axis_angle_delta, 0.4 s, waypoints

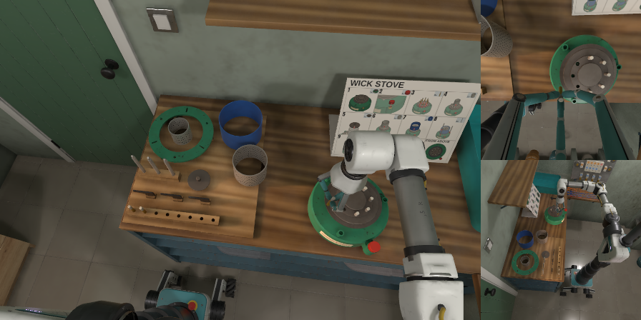R 424 -518 1060, -1 0 -100, -48 -88 0, 6, tips 0 -9 199, 8 5 199, -8 4 200. Base. Camera 109 -331 1893, 44 10 -89, 14 -99 -4

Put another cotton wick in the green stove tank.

position: 0.5 -5.2 -0.6; rotation: -0.44 -0.30 0.85 1.2; gripper: 0.0; thumb: 0.0 0.5 -0.2; index: -1.0 -0.4 -0.4; middle: 0.9 -0.4 -0.3
base: 0.0 0.0 0.0
